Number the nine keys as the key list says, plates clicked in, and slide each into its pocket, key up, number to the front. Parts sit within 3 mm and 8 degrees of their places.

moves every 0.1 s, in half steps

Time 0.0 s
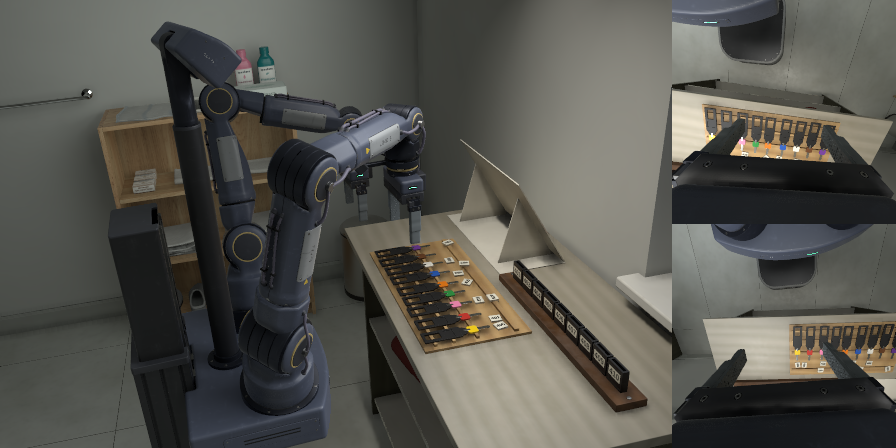C525 R523654561500600500474500597110e478594497 L499675636500600500474500597110e423596629

R498498499 L498498499
B501502503
B503507512
B507514524
B510521536
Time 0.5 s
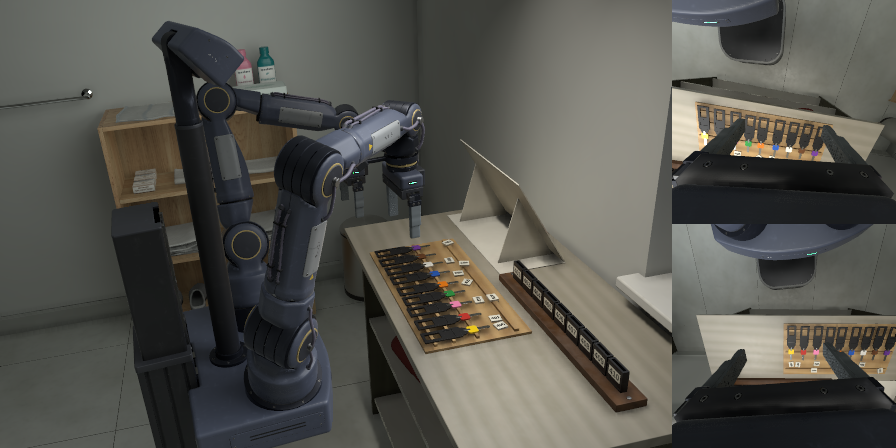C525 R523654567500600500471500596110e480594502 L496675641500600500471500596110e421596632

R498500503 B513527547
B515533557
B517538565
B519542571
B520545578
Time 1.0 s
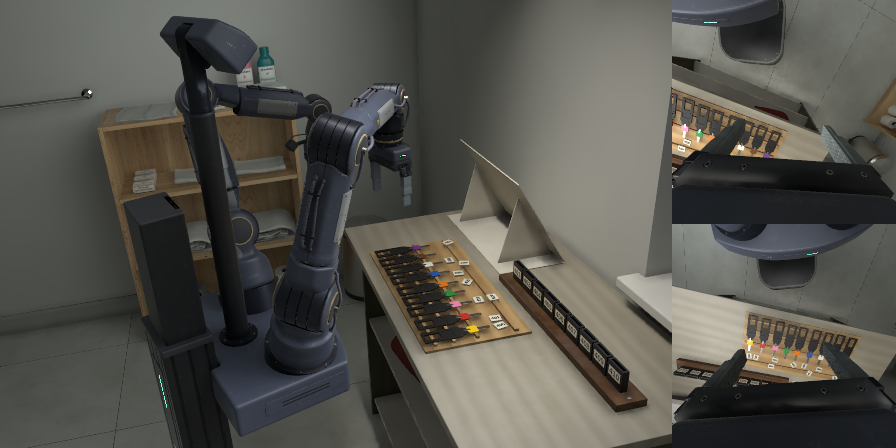C525 R518654612500600500449500586110e491594534 L474675677500600500449500586110e406596648

B520546579
B520546579
B520545577
B518543573
B518541570
